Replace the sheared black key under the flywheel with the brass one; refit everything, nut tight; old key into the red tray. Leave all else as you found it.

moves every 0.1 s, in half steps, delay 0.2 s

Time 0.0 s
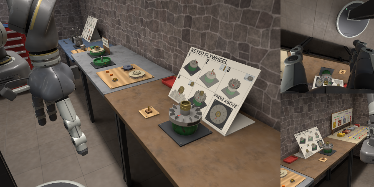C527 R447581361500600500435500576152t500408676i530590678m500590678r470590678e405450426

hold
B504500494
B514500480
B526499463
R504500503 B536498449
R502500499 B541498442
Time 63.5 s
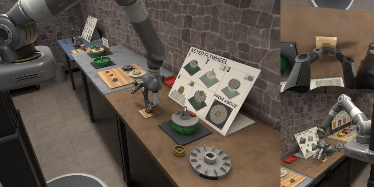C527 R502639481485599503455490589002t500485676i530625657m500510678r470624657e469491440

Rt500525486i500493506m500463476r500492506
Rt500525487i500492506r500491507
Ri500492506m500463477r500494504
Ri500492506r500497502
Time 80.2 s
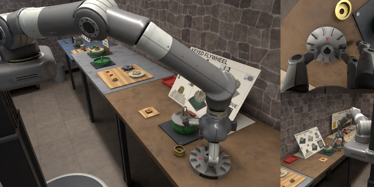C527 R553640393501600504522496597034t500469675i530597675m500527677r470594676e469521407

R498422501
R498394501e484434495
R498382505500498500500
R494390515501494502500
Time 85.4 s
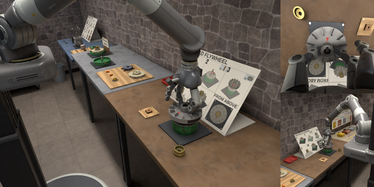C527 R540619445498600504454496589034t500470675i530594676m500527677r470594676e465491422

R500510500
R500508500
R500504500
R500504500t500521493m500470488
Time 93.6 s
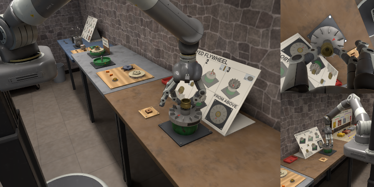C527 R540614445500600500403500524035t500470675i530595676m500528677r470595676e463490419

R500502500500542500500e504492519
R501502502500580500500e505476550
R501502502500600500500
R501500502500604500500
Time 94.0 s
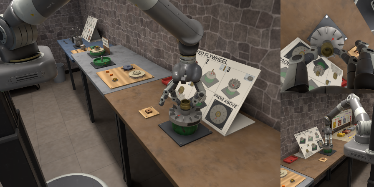C527 R540615445500600500415500553035t500470675i530595676m500528677r470595676e463487424

R503500501500604500500
R503500501500604500500
R503500501499606498500
R503500501499608498500
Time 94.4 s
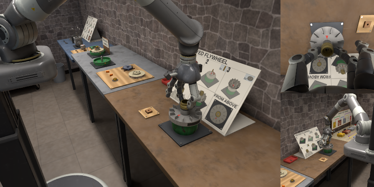C527 R540615445500600501480499598035t500470675i530595676m500528677r470595676e464485431

R503500501500608500500
R503500501500608500500
R503500501500610500500
R502500499500610500500
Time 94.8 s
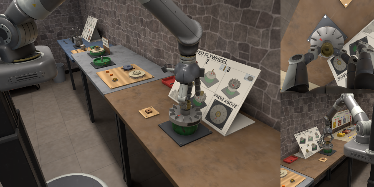C527 R540615445500600500568500573035t500470675i530595676m500528677r470595676e464482439

R502500499500610500500
R502502499500612500500
R502502499500614500500
R502500499500614500500
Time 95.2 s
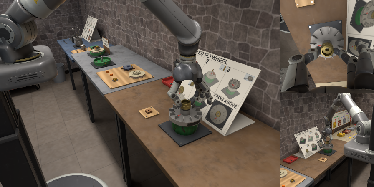C527 R540615445500600500600500496035t500470675i530595676m500528677r470595676e465482447

R502500499500614500500
R500502500500614500500
R500502500498616501500
R500500500499616503500
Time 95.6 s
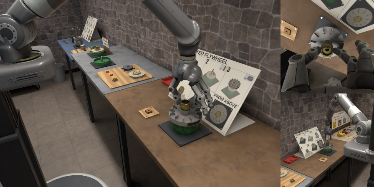C527 R540615445501600500559500419035t500470675i530595676m500528677r470595676e465482457

R500500500500614500500
R500502500500616500500
R500502500500616500500
R500500500500614500500
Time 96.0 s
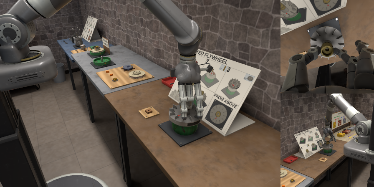C527 R540615445500600500485500401035t500470675i530595676m500528677r470595676e465485468

R500500500500614500500
R500502500500616500500
R500502500500616500500
R500502500500614500500
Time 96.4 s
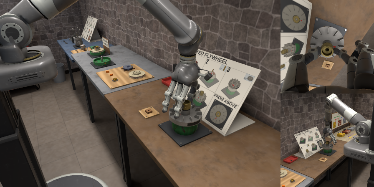C527 R540615445500600500408500460035t500470675i530595676m500528677r470595676e465490478

R500500500500610500500
R501500502500594500500
R501500502500572500500
R501500502499542498500
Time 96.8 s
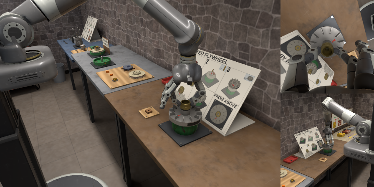C527 R540615445500600500407499536035t500470675i530595676m500528677r470595676e465497487

R501500502499518498500
R500500500500506500500
hold
hold
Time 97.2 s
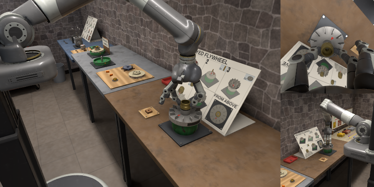C527 R540615445500600500413500550035t500470675i530595676m500528677r470595676e465499489

R501502502t500514496m500479493
Rt500501500m500499500
Rt500498500m500501500
Rt500497500m500502500
Rt500496500m500502500
R500500500m500503500
Rt500497500
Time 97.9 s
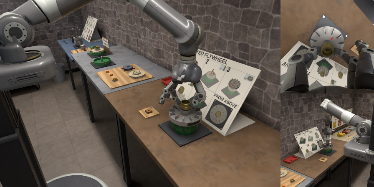C527 R540615445500600500413500549041t500467676i530595676m500531678r470595676e465499489

Ri500510495r500510495
Ri500517491m500501500r500519489
Rt500499500i500522486m500501500r500520488
Rt500499500i500518487r500518488
Rm500501500r500511492
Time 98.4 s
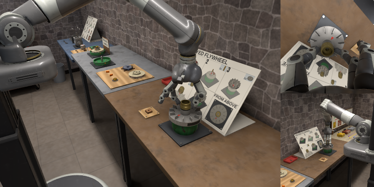C527 R540615445500600500413500549047t500464676i530608670m500534678r470608669e465499489

Ri500507494r500508494
Ri500504496
Rr500503497
R500500500500474500500
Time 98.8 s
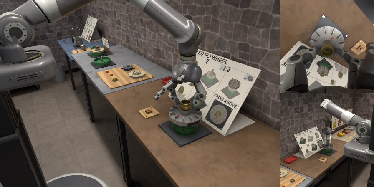C527 R540615445500600500413500549048t500463676i530622659m500535678r470623659e465499489

R499502498500430500500i500501499
R499500498500398500500
R499500498500388500500i500501500
R500498500500386500500
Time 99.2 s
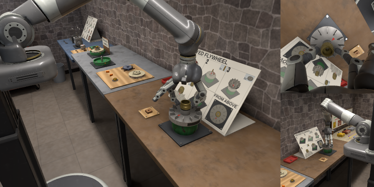C527 R540615445500600500401500515048t500463676i530624657m500535678r470624657e465495484

R500498500500384500500
R500500500500386500500
R500500500500386500500
R500498500500386500500
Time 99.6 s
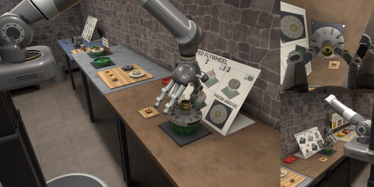C527 R540615445500600500434500425048t500463676i530625657m500535678r470625657e465489475

R500500500500386500500
R500500500502386499500
R500500500501384502500
R500498500501386502500
